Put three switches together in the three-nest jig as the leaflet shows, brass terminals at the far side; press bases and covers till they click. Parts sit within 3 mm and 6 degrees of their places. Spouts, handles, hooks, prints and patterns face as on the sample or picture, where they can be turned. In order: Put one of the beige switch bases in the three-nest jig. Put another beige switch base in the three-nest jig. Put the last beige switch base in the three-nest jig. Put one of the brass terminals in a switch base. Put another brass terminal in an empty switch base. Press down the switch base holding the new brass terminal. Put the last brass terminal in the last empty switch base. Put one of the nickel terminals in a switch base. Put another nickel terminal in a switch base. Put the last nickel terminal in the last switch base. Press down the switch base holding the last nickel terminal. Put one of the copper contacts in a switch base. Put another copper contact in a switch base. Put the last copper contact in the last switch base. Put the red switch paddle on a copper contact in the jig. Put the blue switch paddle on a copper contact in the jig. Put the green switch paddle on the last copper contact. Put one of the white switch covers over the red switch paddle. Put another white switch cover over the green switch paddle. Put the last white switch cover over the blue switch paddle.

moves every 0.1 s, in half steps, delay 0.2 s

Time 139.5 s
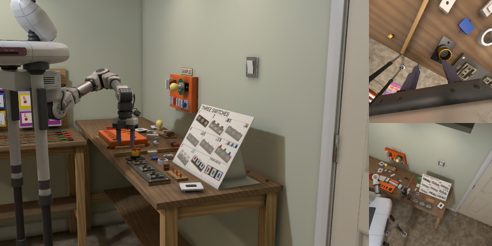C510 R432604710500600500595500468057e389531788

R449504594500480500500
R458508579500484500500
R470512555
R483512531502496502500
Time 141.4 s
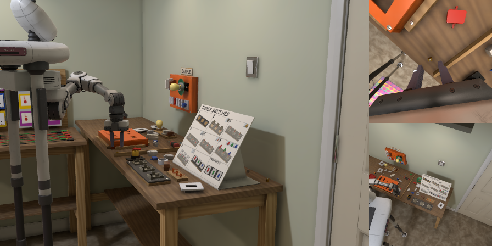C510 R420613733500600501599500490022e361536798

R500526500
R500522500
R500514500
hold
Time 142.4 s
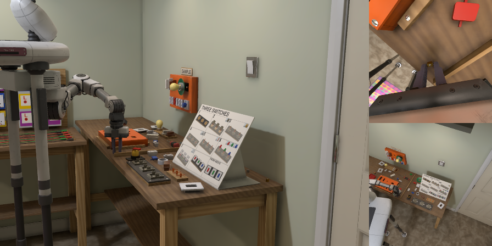C510 R420620733500600501600500491019e363539799

hold
R500488500
R502470500500502500500e492494500
R508448490500510500500
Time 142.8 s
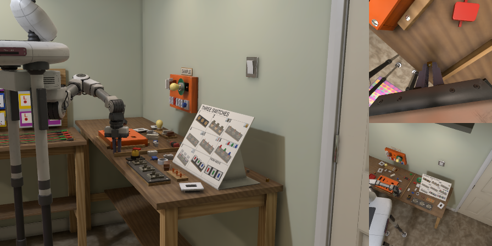C510 R420619733500600501600500491011e363539799

R519430473500524500500
R534434449500536500500
R550456426500546500500
R561480410500554500500
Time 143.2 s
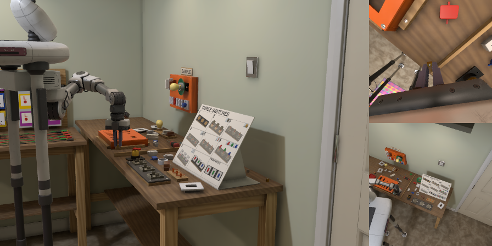C510 R424607727500600501597500477011e368534797

R563494404500558500500
R563500402500558500500e626516448
R563502404500558500500
R563502404498558500500
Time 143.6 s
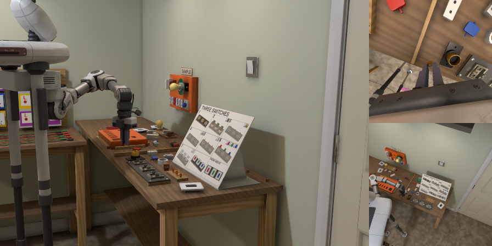C510 R436605708500600501581500441011e393534787

R563502404500556500500
R561504408500550500500
R559508414500540498500
R546514433498528498500
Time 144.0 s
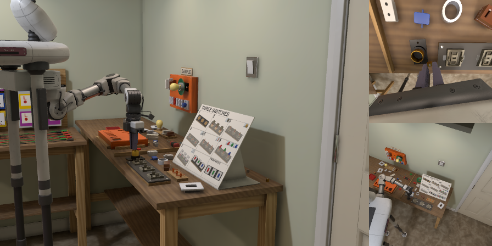C510 R449605688500600501552501414011e414538771

R529520455498516498500
R515518476498508500500
R506510492
hold
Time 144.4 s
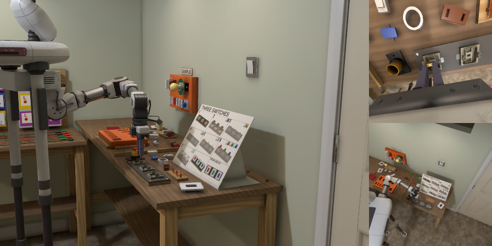C510 R455608678500600501539500408011e423541762

hold
hold
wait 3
R500516498
R500530498
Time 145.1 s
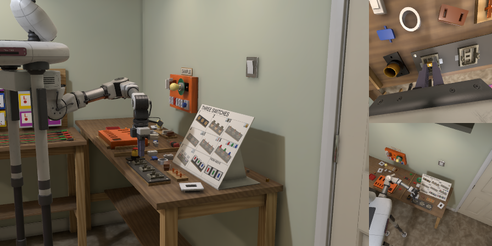C510 R456609678501600500539500408011e423541762

R500534498
R500526500
R498518500
R500514500
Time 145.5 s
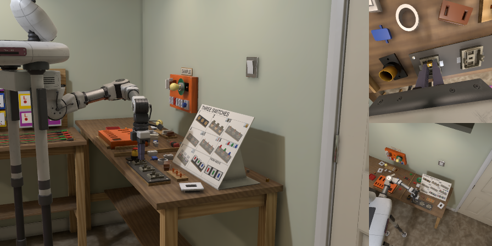C510 R456614677500600500539500408011e424543761

R500508500
hold
hold
hold
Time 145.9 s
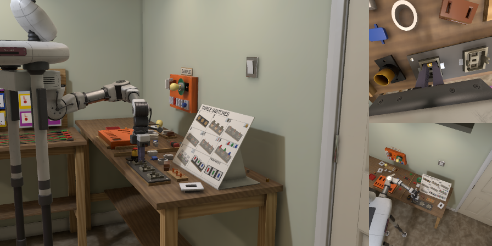C510 R456616677501600500539500408011e424544761

hold
R500502500500500500503
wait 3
R500492500
R500472500
R505452518500506498500e486484514
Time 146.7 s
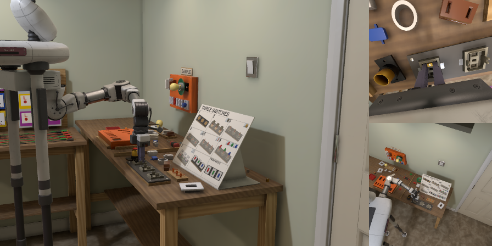C510 R456616677501600500539500408014e424544761

R513444546498512494500
R520454579496516494500
R525474599496520494500
R527492607496524492500
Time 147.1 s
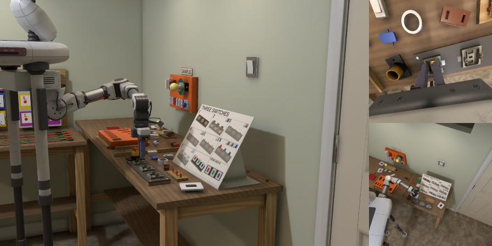C510 R457607683503600499534498406014e418541768

R529500609498526490500
R529500609498526490500
R529500611498526490500
R531500611498528488500
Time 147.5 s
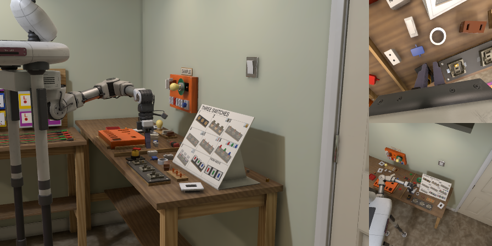C510 R464605708509599496515494401014e404543782

R533500609498530488500
R539500605498530488500
R545502601500532488500
R555502598500532486500
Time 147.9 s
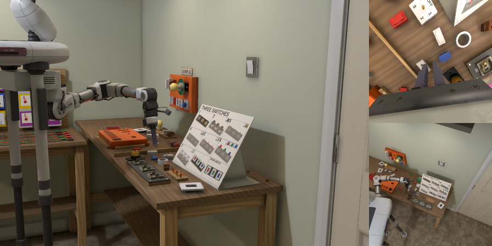C510 R470605727515599492496493400014e391548791

R565500592501532484500
R578500578502532484500
R592500563502532486500
R605500539502530486500
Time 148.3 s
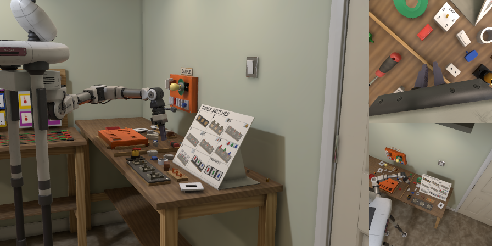C510 R483605747522597488474494404014e389554793

R611500519502530484500
R614502500504528484500
R615500486504528484500
R615500472504526484500
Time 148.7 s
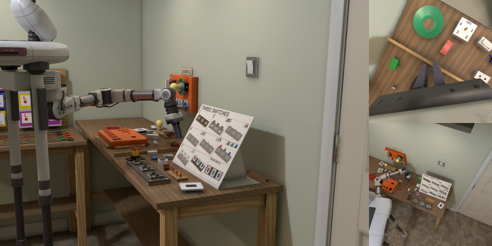C510 R504604754529594483453498412014e402558786

R611500459504526484500
R602500443506524484500
R588500425506522486500
R571498410504520486500
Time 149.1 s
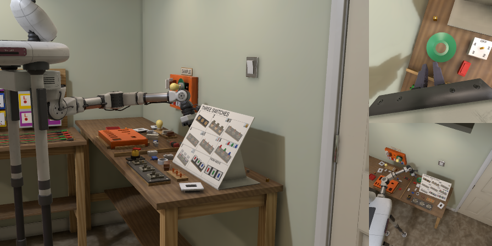C510 R527604748535592480438506422014e419559771

R553500402504518488500
R537502413504512490500
R522506437502508494500
R513506464
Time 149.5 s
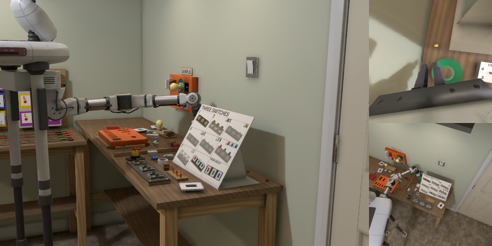C510 R540604730539589478429514431014e428560758

hold
hold
hold
hold
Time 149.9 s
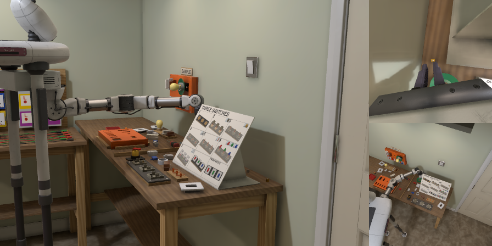C510 R542605724541589477427516433014e429560755

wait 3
R508506490500504500505
R519512483500510500500
R521526479500516500500
R514536484500518500500
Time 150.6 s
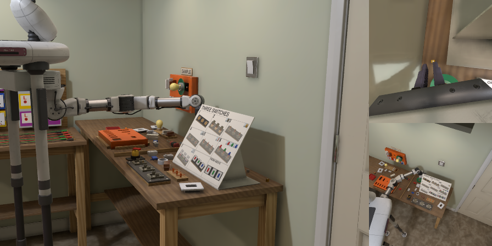C510 R543606722540589476425516435019e431561752

R506528490500512500500
hold
hold
hold
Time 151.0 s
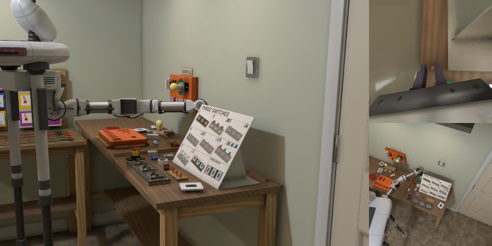C510 R545611719538589473420516442019e433564747

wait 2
R502502500
R502506500500502500500
R500512500
R500512500500502500500
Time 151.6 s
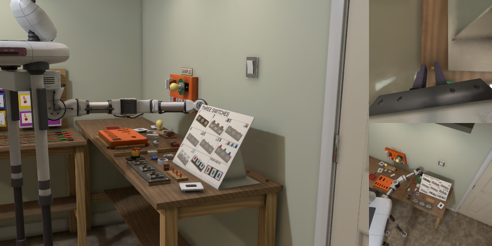C510 R546612719537589473420516443019e434564746

R500512500500502500500
R500512498500504500500
R500512498
R502512500
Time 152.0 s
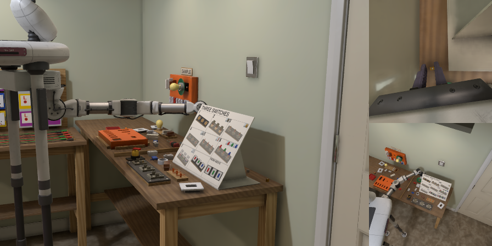C510 R546614719537589472419516444019e434565746

R500512500
R500512500
R500512500
hold
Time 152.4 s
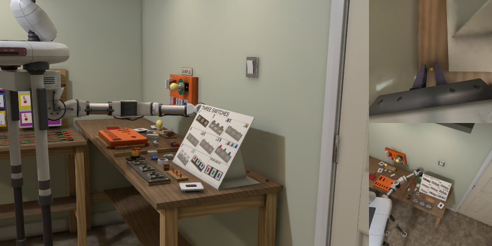C510 R546617719537589472419516444019e434566745

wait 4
R500500500500500500490
hold
hold
hold
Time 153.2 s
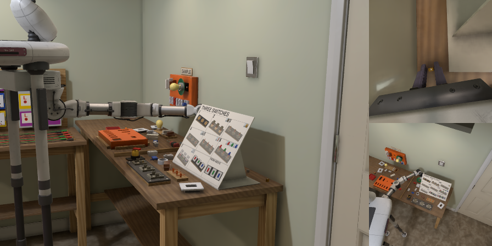C510 R546618719537589472419516444019e434567745

hold
hold
R500490500500500500497
R500468500
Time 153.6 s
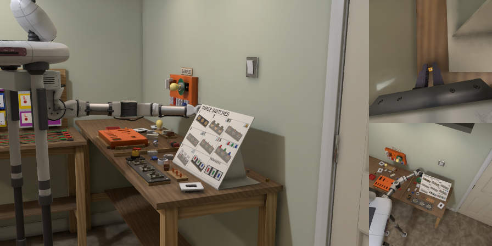C510 R546617719537589472419516444011e434567745

R492444516
R477430541
R462440571
R451464591
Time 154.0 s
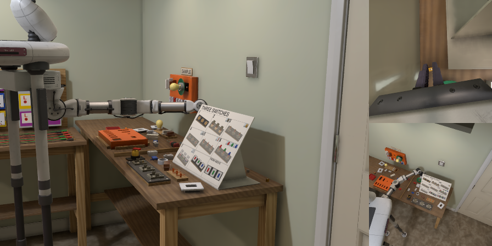C510 R544608723537589472419516444011e432562750

R445486600
R441496604
R429500586
R414498557
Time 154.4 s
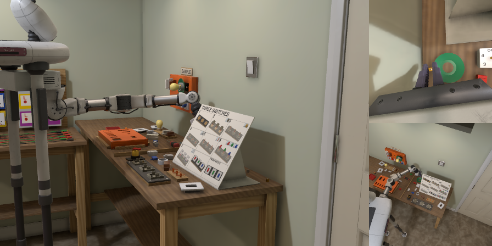C510 R533603743537589472419516444011e422561767

R406498509502506500500
R409498459506516502500
R420500419512528506500e469500525
R431500400516538508500
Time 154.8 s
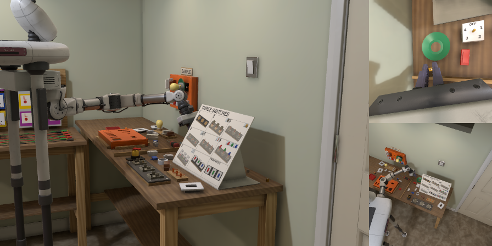C510 R513603745535590472415517450011e406562783

R439502392516548510500
R445500388516556512500
R448502386516560514500
R449502388514564514500
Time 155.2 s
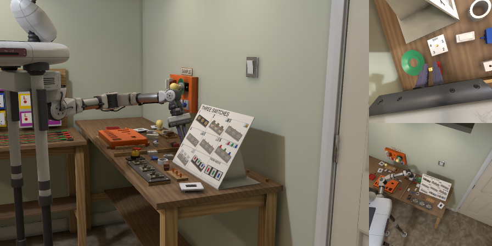C510 R501604726521594474404516479011e408560781

R447500388512566514500
R449500390508568514500
R449500390503568516500
R449500390499566518500
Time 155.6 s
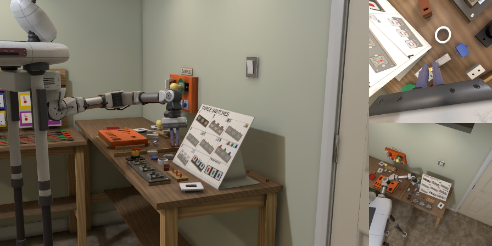C510 R489604701498598478405505531011e418557771

R449498388497566518500
R449498390494564516500
R449498390490560516500
R449500390488556516500
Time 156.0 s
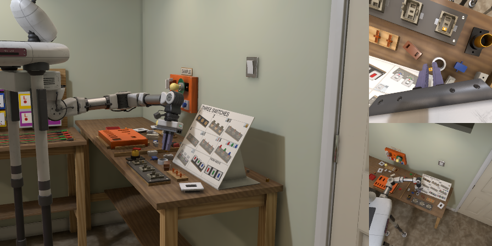C510 R478604679477596482429496570011e429558757

R451502394488550516500
R455506401490540514500
R464512421492528510500
R476518445494518506500
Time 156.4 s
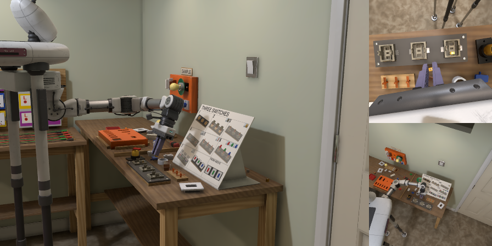C510 R468605658461591485456496590011e436562741

R489516472
R496510490
hold
hold
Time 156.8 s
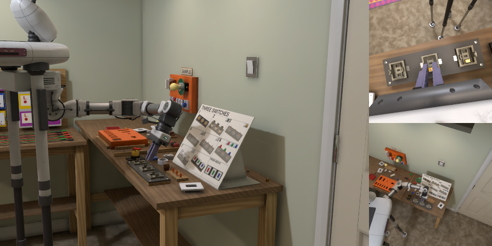C510 R466607653459590486461497592011e437564735

hold
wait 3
R502516500
R502530500498500500500
R500534500
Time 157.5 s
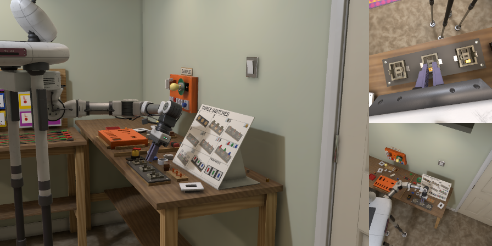C510 R466608653459590486461497592011e437565735

R500524500
R500518500
R500514500
hold
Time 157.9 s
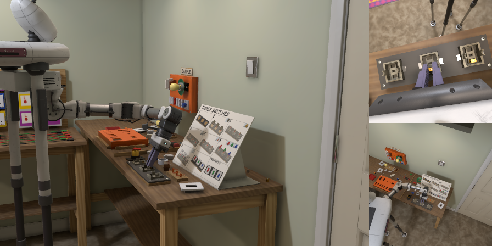C510 R466614653459590485461498592011e437568736

R500504500
hold
hold
hold
R500502500500500500503
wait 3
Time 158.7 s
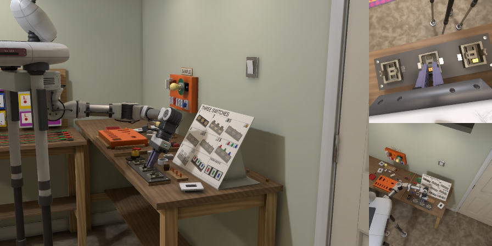C510 R466615653459590485461498592011e437568736

R500494500
R500480500
R500458494
R496438488
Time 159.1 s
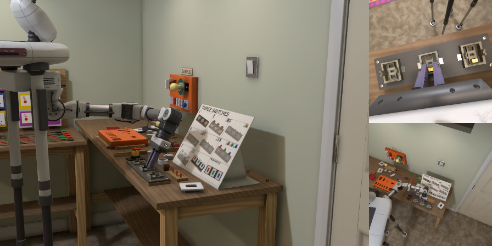C510 R466612653459590485461498592014e437567736

R491432478
R487436468
R487450464
R489466472
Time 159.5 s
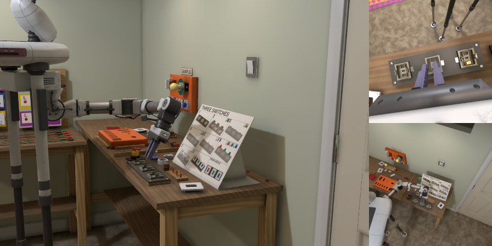C510 R464599648459590485461498592014e438561733

R493482482
hold
R500498498
hold
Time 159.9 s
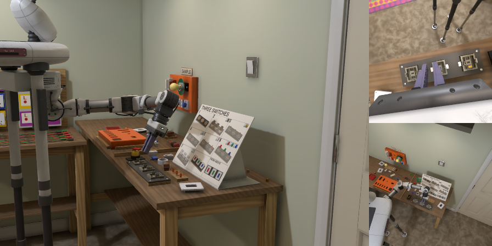C510 R462596645459590485461498592014e439558729

hold
B499499500
B499498500
B499496500
R500500500 B499494500
B498491500
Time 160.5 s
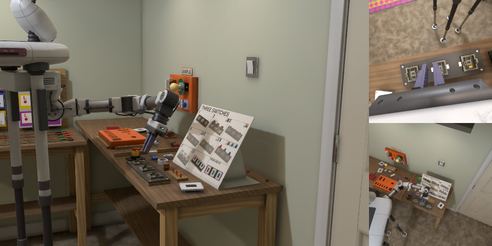C510 R463595644459590485461498592014e439558729

B498488500
B497486500
B497484500
B496483500
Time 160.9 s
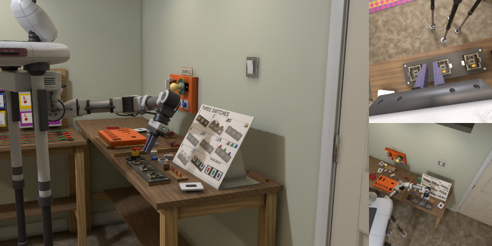C510 R465595640459590485461498592014e441558725

B496480500
B496478500
B496476500
B495474500
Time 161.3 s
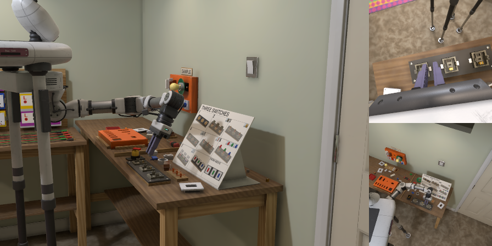C510 R469595633459590485461498592014e445558718

B494472500
B493470500
B493469500
B493467500
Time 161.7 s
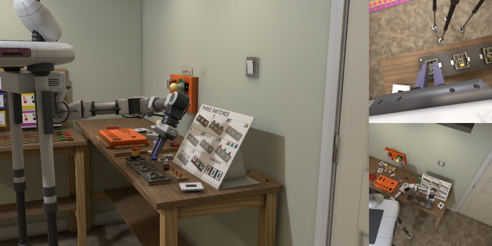C510 R474595625459590485461498592014e451558708

B493465500
B493463500
B493462500
B492460500
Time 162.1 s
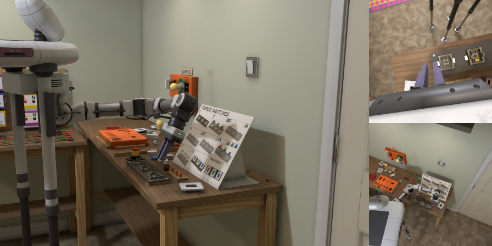C510 R483596611459590485461498592014e459558696

B492459500
B491458500
B491457500
B491455500
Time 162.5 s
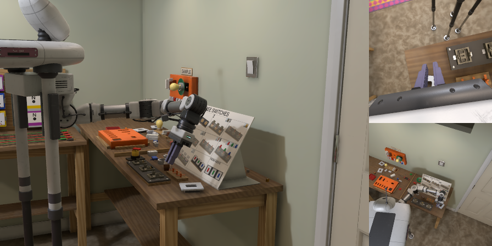C510 R492596596459590485461498592014e468558681

B491454500
B491454500
B490453500
B490453500
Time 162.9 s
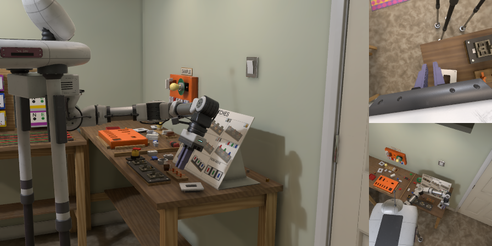C510 R500596582459590485461498592014e477558665

B490452500
B490451500
B490451500
B490451500
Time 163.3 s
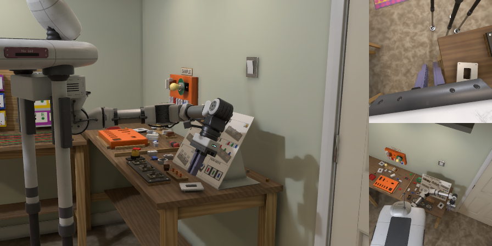C510 R512595563459590485461498592014e488558648

B490451500
B490450500
B490450500
B490451500
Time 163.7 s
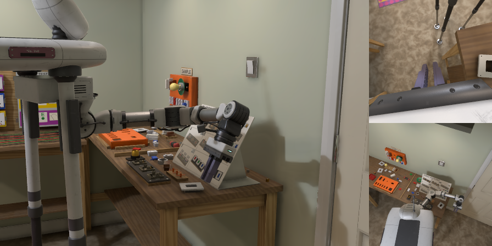C510 R521595547459590485461498592014e498558630

B490452500
B491452500
B491452500
B490452500
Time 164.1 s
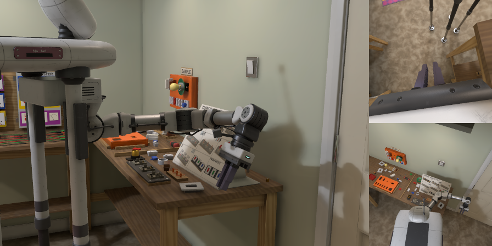C510 R533595528459590485461498592014e509558612

B490453500
B491454500
B491456500
B491457500
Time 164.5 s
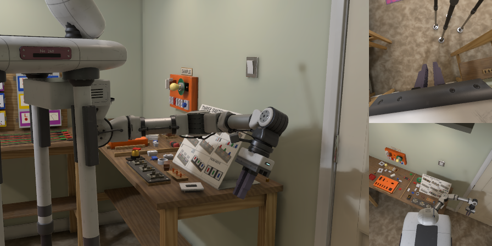C510 R542595513459590485461498592014e519558596

B491458500
B492458500
B492459500
B492461500
